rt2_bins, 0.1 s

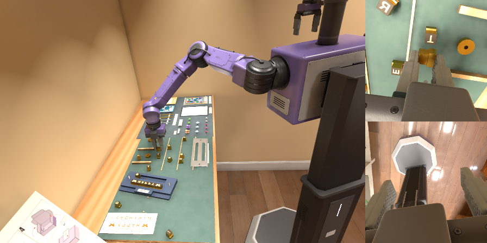R 376 -196 498, 0 0 -100, 0 -100 0, 94. L 343 621 63, 1 0 -100, 35 94 0, 22. Base. Camera -594 673 729, 85 -18 -50, -26 -96 -11

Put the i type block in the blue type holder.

0 128 128 128 128 128 128 0 113 122 127 127 127 111 255 128 128 128
